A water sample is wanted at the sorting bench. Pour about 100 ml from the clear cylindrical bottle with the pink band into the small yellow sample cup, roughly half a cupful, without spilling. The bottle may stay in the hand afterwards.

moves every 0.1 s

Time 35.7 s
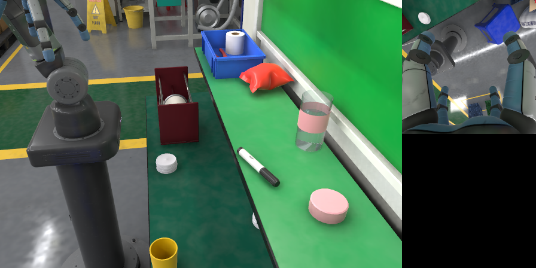C533 R420555417501600499415500448150t500414647i586500647m500586647r414500647e370535481

hold
R503499501500500499500t500506500i494500500m500494500r506500500
R507498502500500498500t500511500i489500500m500489500r511500500
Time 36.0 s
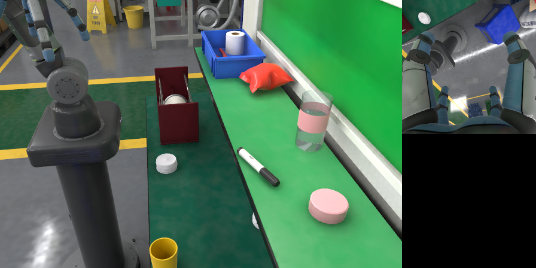C533 R420554417501600499415500448150t500416647i584500647m500584647r416500647e370535481

R517496506499500496500t500507502i490500503m500490503r510500503
R528495509498500494500t500499499i501500499m500501499r499500499
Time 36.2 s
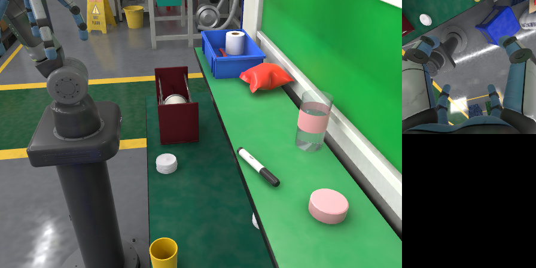C533 R422554418502600499415502448137t500423647i576500648m500576648r424500648e370535481

R541494513497500490500t500500499i499500499m500499499r501500499
R553493515497499487500i500500498m500500498r500500498e496503490
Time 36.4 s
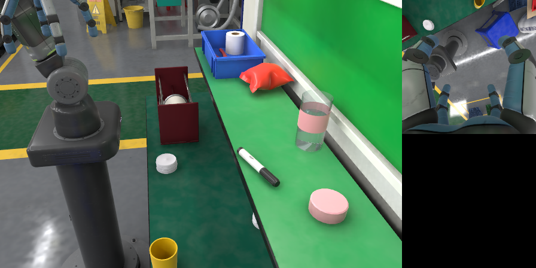C533 R428553420506600498415504448140t500421647i577500647m500577647r423500647e371534481

R561495517496499484500t500503500i499500500m500499500r501500500e491508479
R566497517496499483500t500511502i485500502m500485502r515500502e487513468
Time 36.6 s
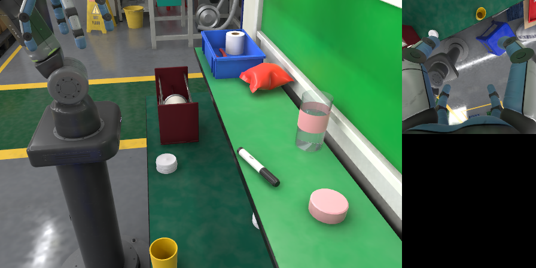C533 R437552422514599496416510447137t500423647i576500647m500576647r424500647e370535479

R568501516496499481500t500502500i499500500m500499500r501500500e487516462
R569505514496499481500t500505501i492500501m500492501r508500501e489519457
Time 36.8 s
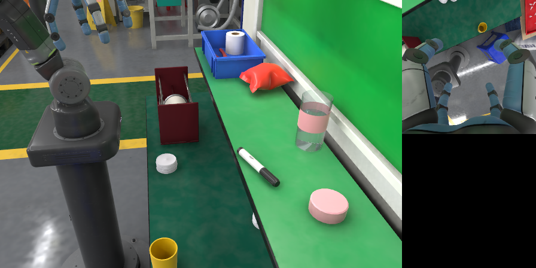C533 R448552425524597494417517447123t500429648i569500648m500569648r431500648e368537473

R570510512496499480500t500496499i506500499m500506499r494500499e492522454
R570514510496499479500i505500499m500505499r495500499e495525451
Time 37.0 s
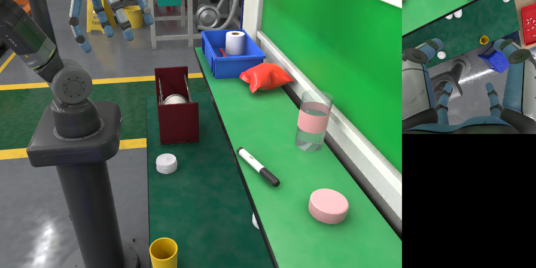C533 R459553428534594493420524446125t500429648i569500648m500569648r431500648e367540466

R569518507495499479500e497526451
R568521506495499478500e499523461
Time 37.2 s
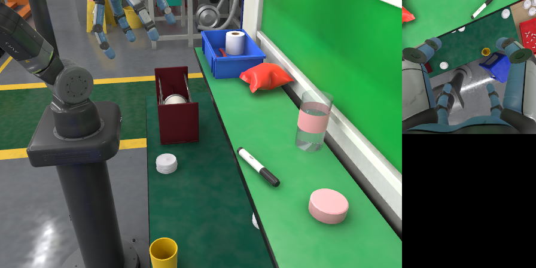C533 R471555429544589491423532445132t500426647i574500647m500574647r426500647e367544459

R567525504495499478500
R566529502495499477500
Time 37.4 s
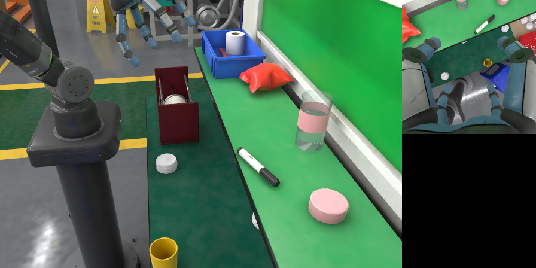C533 R482559430554583489427540444133t500426647i575500647m500575647r425500647e367547453

R564533500494499477500
R562536498494499476500
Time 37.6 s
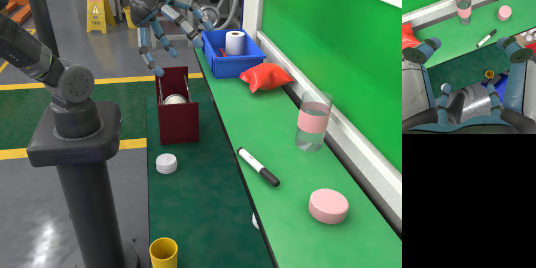C533 R492563431564576488433547442133t500425647i575500647m500575647r425500647e368549451

R560538496494499476500
R558540494494499475500
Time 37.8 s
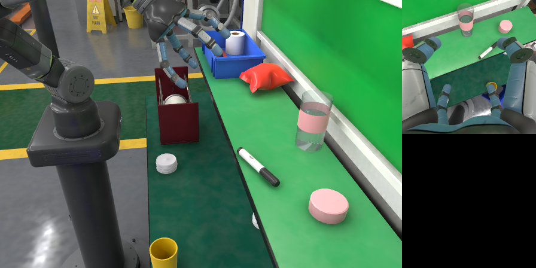C533 R503569431573567486440553441133t500425647i575500647m500575647r425500647e369549449

R554541493494499475500e514489507
R550541493494499475500e522479518
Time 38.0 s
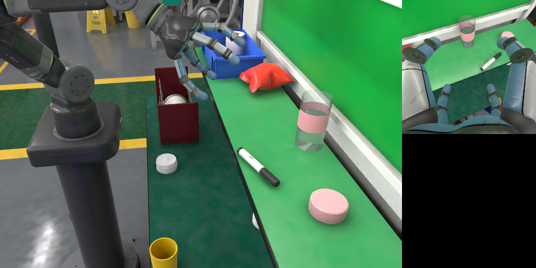C533 R512575430581556485448559439133t500425647i575500647m500575647r425500647e371549449

R544539492494499476500
R538536492495499478500
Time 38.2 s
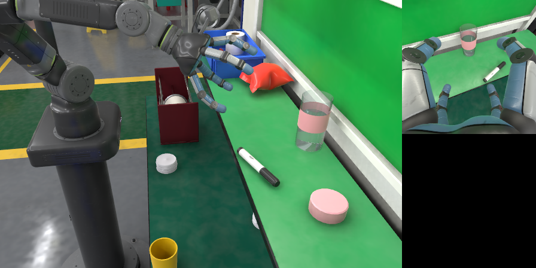C533 R520581429588544484456564437133t500425647i575500647m500575647r425500647e375545453

R533533493495499479500e557466541
R528528492495499480500e558476530
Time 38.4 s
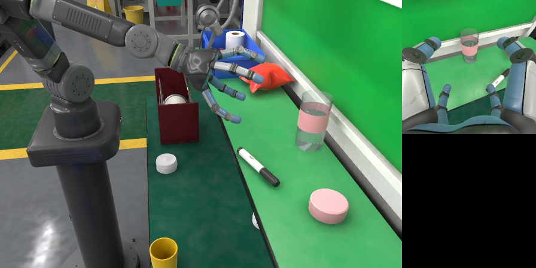C533 R526586429593534484464568436133t500425647i575500647m500575647r425500647e383539459

R524524490494500479500e551491507
R521519490494501480500e539506484
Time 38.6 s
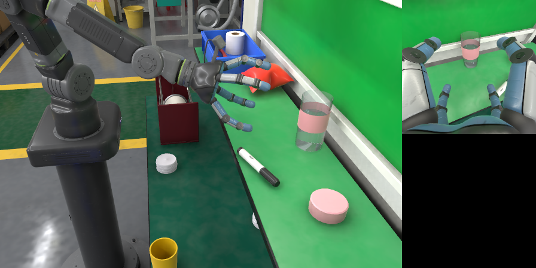C533 R531590428596523485473570434133t500425647i575500647m500575647r425500647e392537462

R518518492494501482500e530515470
R515516494496501486500e522517469
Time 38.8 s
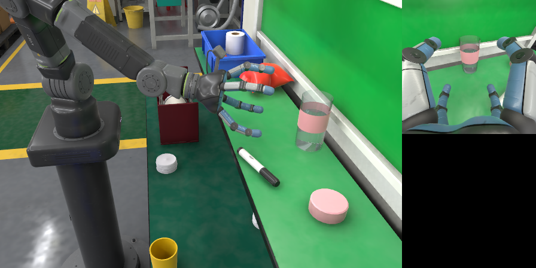C533 R534592427598512484480571432133t500425647i575500647m500575647r425500647e397539458

R513513495497501491500
R509509497
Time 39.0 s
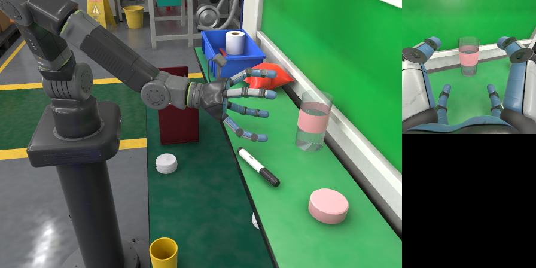C533 R536595426598505483485571431133t500425647i575500647m500575647r425500647e400541454

R506505498
hold
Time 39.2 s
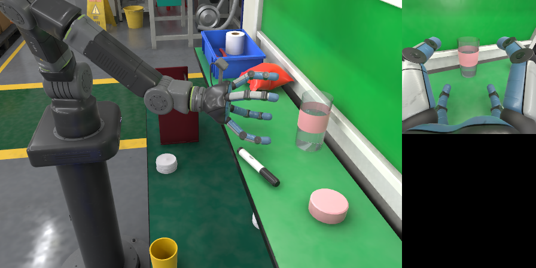C533 R538596426598504483485571431133t500425647i575500647m500575647r425500647e401542452

hold
hold
R501500500t500501500
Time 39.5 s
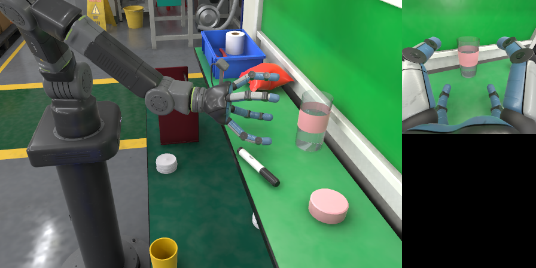C533 R538596426598504483485571431133t500425647i575500647m500575647r425500647e402543452

R506502499t500506500i496500500m500496500r504500500
R514504498
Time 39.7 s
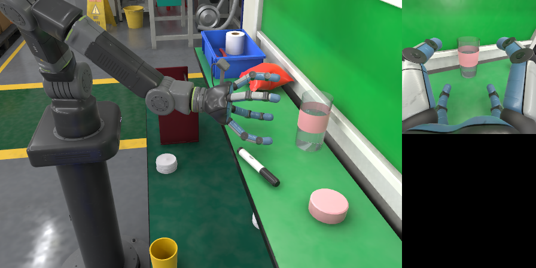C533 R539596426598504483485571431128t500429647i573500647m500573647r427500647e402543451

R528508495t500504500i496500500m500496500r504500500
R542511493i496500500m500496500r504500500
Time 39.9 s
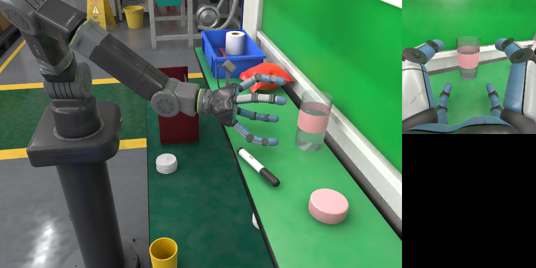C533 R543597425598504483485571431124t500431647i571500647m500571647r429500647e404544449

R550513491i496500500m500496500r504500500
R551513491t500501500i496500500m500496500r504500500
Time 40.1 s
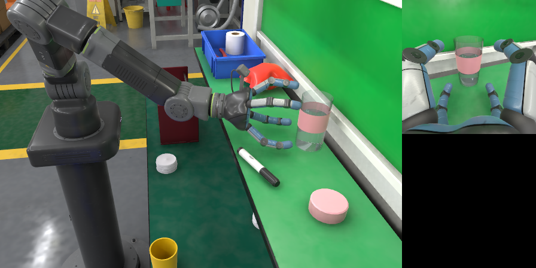C533 R551599424598503483486571431121t500431647i568500647m500568647r432500647e410549445

R543511492500500500500t500502500i496500500m500495500r505500500
R532508494t500503500i495500500m500495500r505500500
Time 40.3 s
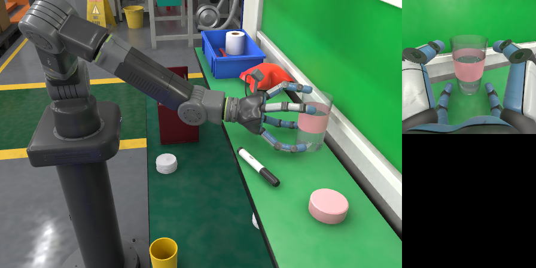C533 R558601423599503483486571431117t500433647i566500647m500566647r434500647e416553442

R519505497t500503500i495500500m500495500r505500500
Rt500503500i495500500m500495500r505500500
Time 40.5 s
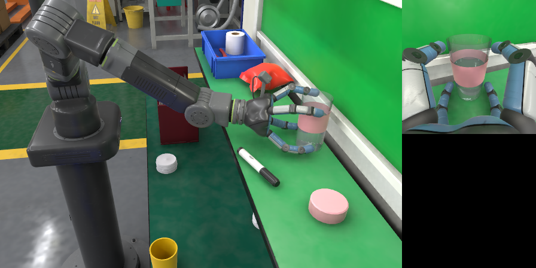C533 R561602422599503483486571431112t500435647i563500647m500563647r437500647e419555441

Rt500503500i495500500m500495500r505500500
Rt500503500i495500500m500495500r505500500
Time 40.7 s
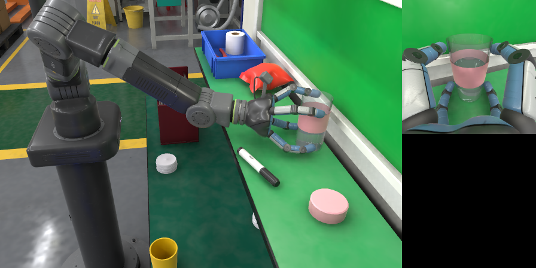C533 R562602422598503483486571431106t500437647i559500647m500559647r441500647e420556441

Rt500504500i495500500m500495500r505500500
Rt500504500i495500500m500495500r505500500
Rt500504500i495500500m500495500r505500500
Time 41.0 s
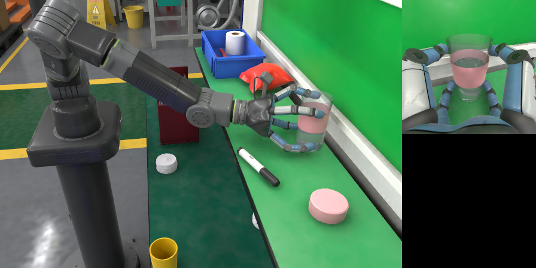C533 R562602422598503483486571431100t500440647i556500647m500556647r444500647e420556441

Rt500504500i495500500m500495500r505500500
Rt500504500i495500500m500495500r505500500
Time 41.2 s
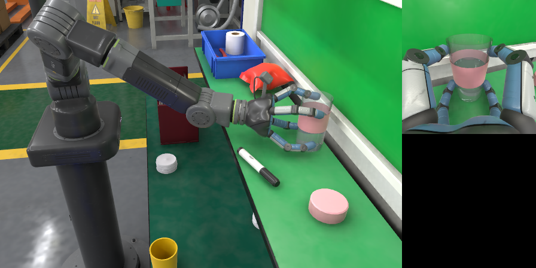C533 R562602422598503483486571431095t500442647i554500647m500554647r447500647e420556441

Rt500504500i501500500m500499500r505500500
Rt500505500i501500500m500501500r500501500
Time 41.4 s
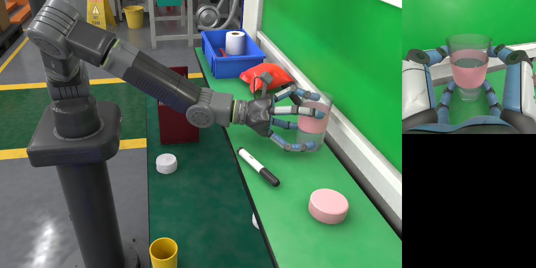C533 R562602422598503483486571431093t500445647i554500647m500553647r448500647e420556441

Rt500505500m500501500
Rt500501500i497500500m500496500r503500500
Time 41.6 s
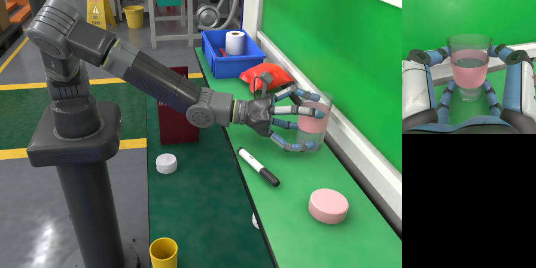C533 R562602422599503483486571431092t500446647i555501647m500554647r447500647e420556441

Rt500505500i489499499m499488499r512500499
R500500499t500510498i482499497m499481497r519500497
